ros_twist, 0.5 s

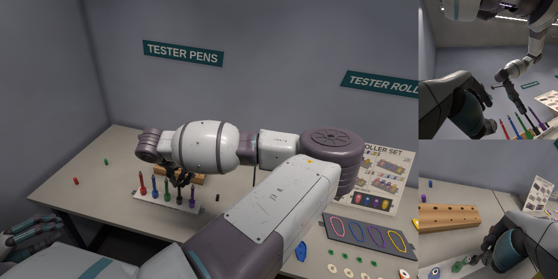R 572 -117 985, -7 7 -99, 72 -69 -10, 4, tips 21 46 153, 34 69 155, 9 71 155. L 293 177 966, 78 -57 -26, -21 15 -96, 30, tips 22 -33 154, 30 -83 155, 6 -84 154. Base. Camera 74 -304 1598, 79 13 -60, 23 -97 8

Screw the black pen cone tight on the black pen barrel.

right_twist: {linear: {x: -0.001, y: 0.000, z: 0.000}, angular: {x: 0.01, y: -0.01, z: -0.01}}
right_gripper: {position: 0.022}
right_thumb: {thumb_x: -0.001, thumb_y: -0.020, thumb_z: 0.001}
right_index: {index_x: -0.001, index_y: 0.025, index_z: -0.001}
right_middle: {middle_x: 0.000, middle_y: 0.020, middle_z: -0.001}
left_twist: {linear: {x: 0.000, y: 0.000, z: 0.000}, angular: {x: 0.00, y: 0.00, z: 0.00}}
left_gripper: {position: 0.030}
left_thumb: {thumb_x: 0.000, thumb_y: 0.000, thumb_z: 0.000}
left_index: {index_x: 0.000, index_y: 0.000, index_z: 0.000}
left_middle: {middle_x: 0.000, middle_y: 0.000, middle_z: 0.000}
cmd_vel: {linear: {x: 0.000, y: 0.000}, angular: {z: 0.000}}
